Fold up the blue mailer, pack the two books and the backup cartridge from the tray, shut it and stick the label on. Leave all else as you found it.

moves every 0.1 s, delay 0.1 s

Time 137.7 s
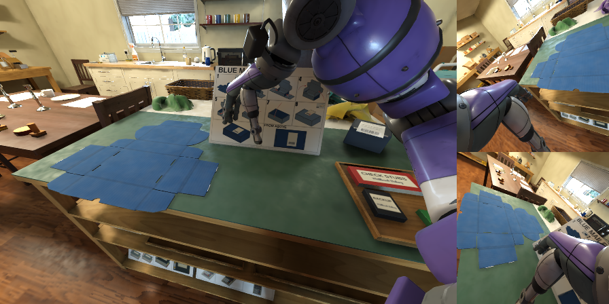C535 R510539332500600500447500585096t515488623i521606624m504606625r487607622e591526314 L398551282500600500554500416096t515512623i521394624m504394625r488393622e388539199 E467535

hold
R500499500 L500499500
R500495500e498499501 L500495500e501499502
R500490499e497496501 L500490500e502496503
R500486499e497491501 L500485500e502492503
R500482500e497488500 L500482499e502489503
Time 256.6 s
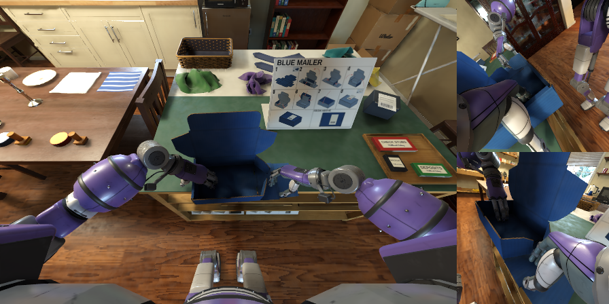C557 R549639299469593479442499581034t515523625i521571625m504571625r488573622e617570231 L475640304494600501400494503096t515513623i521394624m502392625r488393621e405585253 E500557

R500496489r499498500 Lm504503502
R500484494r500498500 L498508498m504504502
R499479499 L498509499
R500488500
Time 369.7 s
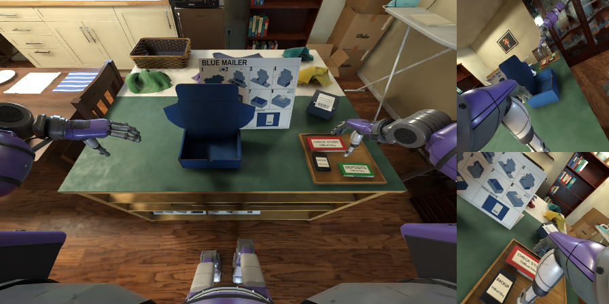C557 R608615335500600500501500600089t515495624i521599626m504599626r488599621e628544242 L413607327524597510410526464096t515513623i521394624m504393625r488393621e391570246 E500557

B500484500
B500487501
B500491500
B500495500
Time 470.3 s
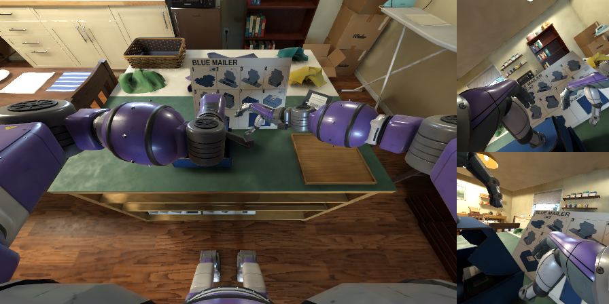C557 R518617361444583499448466579070t515505624i521590625m504590625r488590621e597550292 L496588339499588547502547412063t515492624i521414626m504414625r488413622e421554299 E500557

R489519512499492485500 L500508495498500500500t500502500
R481525509499494488500 L500508495498500500500
R473529504499496493500 L500509495497500500500t500503500
R473527501 L500509495
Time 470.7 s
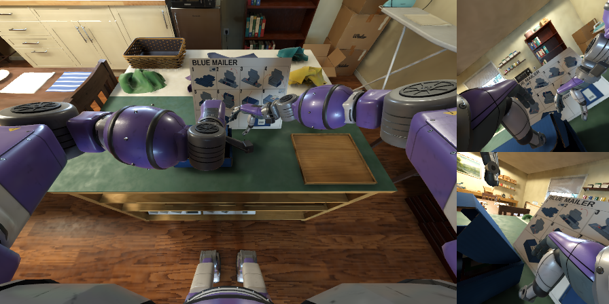C557 R512627365459591493436477574070t515505624i521590625m504590625r488590621e582549301 L496591337499590543502543410063t515492624i521414626m504414625r488413622e421555299 E500557

R482518499 L501508495498500500500
L501507495498500500500
L500505496
hold
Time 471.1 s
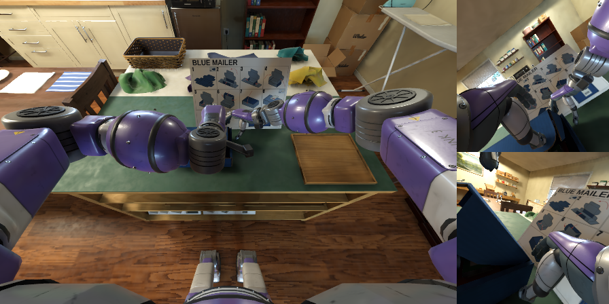C557 R507631365459591493436477574070t515505624i521590625m504590625r488590621e578552302 L496594335499591541502541409064t515493624i521414626m504414625r488413622e421557298 E500557

L500501500
hold
R500500498 L500501500
R500500491 L500506498
R500500486 L500512496
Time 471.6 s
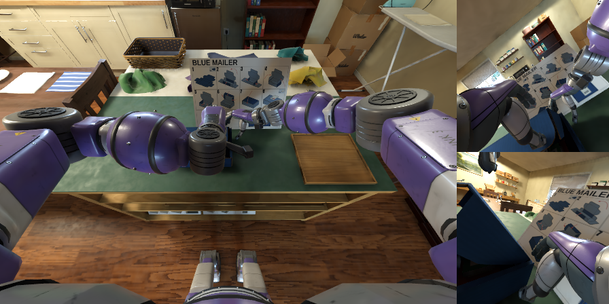C557 R507631364459591493436477574070t515505624i521590625m504590625r488590621e579552301 L496594335499591541502541409065t515493624i521414626m504414625r488413622e422558298 E500557

R501500489 L500515494t499501500
L500515494e501505498
L500515495
L500515497
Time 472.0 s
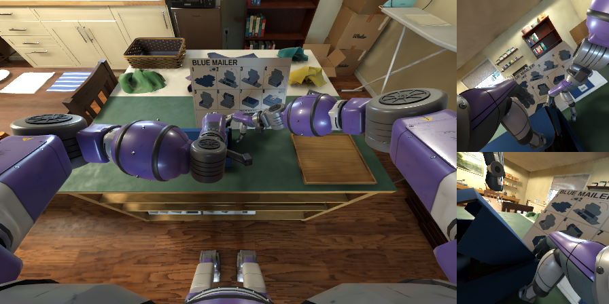C557 R507631361459591493436477574070t515505624i521590625m504590625r488590621e581551301 L496600332499591541502541409065t515494624i521414626m504414625r488413622e422560297 E500557

L500516497t500500501
L500516498
L500516500t500499500
L500516502
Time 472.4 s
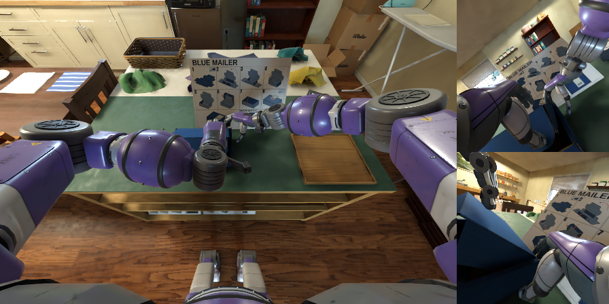C557 R507631361459591493436477574070t515505624i521590625m504590625r488590621e581552301 L496607331499591541502541409066t515494625i521413626m504414625r488413622e422564295 E500557

L500514506
L499512510t500498500
L499508512e500497502
L499506514
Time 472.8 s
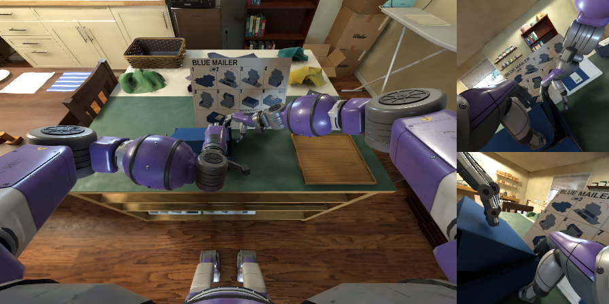C557 R507631361459591493436477574071t515505624i520590625m504590625r488590621e581552301 L496612334499591541502541409065t515494624i521413626m504414625r488413622e423565295 E500557

Ri501499500 L500503516500500500500t500497500
Ri501498500 L500501515t500496500
L499499510t501495500
Ri501496500 Lt501494500
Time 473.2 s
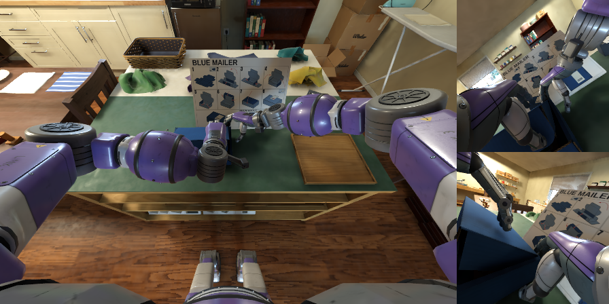C557 R507631361459591493436477574071t515505624i521591625m504590625r488590621e581552301 L496613339499591540502540409067t514496624i521413626m504414625r488413622e423564296 E500557

Lt501494500
Lt500494500
Ri501496501 Lt500494500
Ri501495501
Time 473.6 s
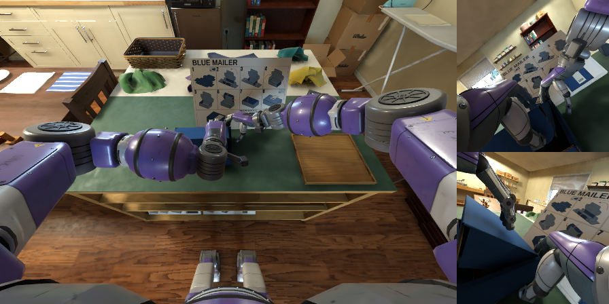C557 R507631361459591493436477574071t515505624i521591625m504590625r488590621e581552301 L496613339499591540502540409065t515494624i521413626m504414625r488413622e423564296 E500557

hold
hold
L500507503
Ri501495500 L500513503t500495501
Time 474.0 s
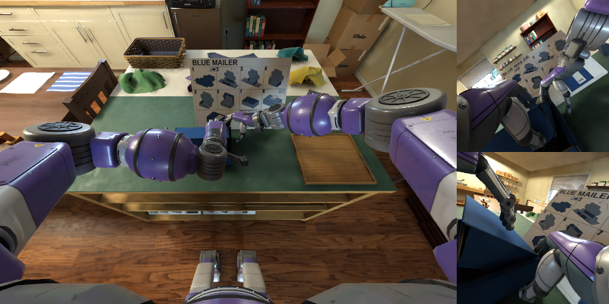C557 R507631361459591493436477574071t515505624i521591625m504590625r488590621e581551301 L496615340499592540502540408065t515494624i521413626m504414625r488413622e423564295 E500557

Ri501494500 L500516501
L500513498
L500503492496500500500t501492501e499498500
L500493486490500500500e496492503
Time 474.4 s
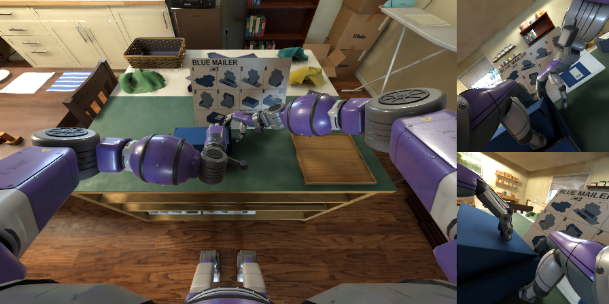C557 R507631361459591493436477574070t515505624i521589625m504590625r488590621e581552301 L496619338499593538502538408064t515492625i521413626m504413625r488413622e423566294 E500557

L501490482487500499500t500497500r500502500e495491503
L501495481486500499500t500496500i500504500m500504500r500505500
L501504485488500500500t500495499i500506500m500506499
Ri500499500 L500513490490500500500
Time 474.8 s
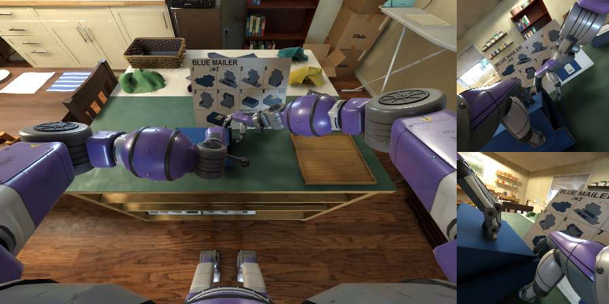C557 R507631361459591493436477574068t515505624i522585625m504590625r488590621e581552301 L496617331500598521502521402061t515489625i521414625m504412625r488417622e422564295 E500557

Ri500501500 L500517494492500500500m500503500
Ri500503500 L500516496493500500500t500506500i500498500m500500501r500496500
Ri499504500 L500515497495500500500i500497500
R500500500 L500512498496500500500
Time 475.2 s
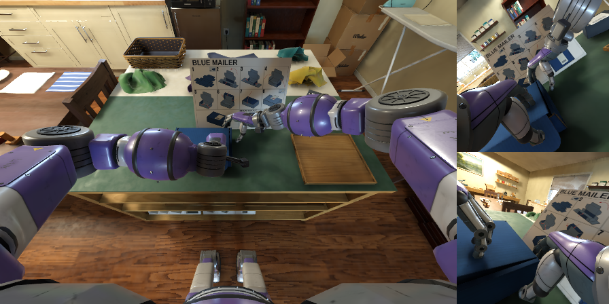C557 R507631361459591493436477574069t515505624i521588625m504590625r488590621e581552301 L496623328500599511502511401062t515491624i521415625m504413625r488415622e422566294 E500557

L500509499t500502500
Lm500501501
hold
Lm500502501
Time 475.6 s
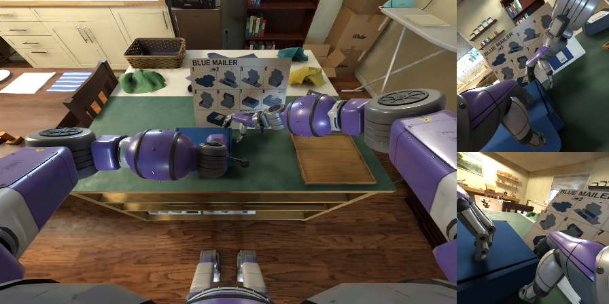C557 R507631361459591493436477574070t515505624i521589625m504590625r488590621e581552301 L497624329500599511502511401064t515493624i521414625m504413625r488414622e422566294 E500557

L499507499498501500500
R501500500500501500500 L499505498505501500500e499501499
R503500499500502500500 L500502496512501500500
L500499496516501500500m500503501
